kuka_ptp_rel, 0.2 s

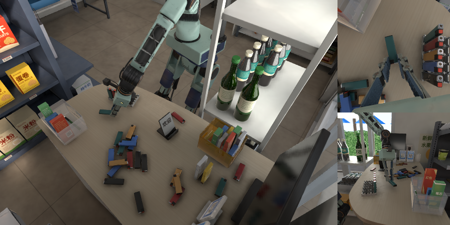R joints -42 50 -29 90 -7 39 72, 606 95 50, 24 -38 -89, -71 -70 11, 22. Torso joints 383. Base. Camera 874 769 866, -43 -47 -77, -74 67 0

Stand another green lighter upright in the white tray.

PTP_REL {A1 -0.20, A2 1.13, A3 1.84, A4 -3.49, A5 -6.01, A6 6.58, A7 -10.90}
GRIP(13.6)
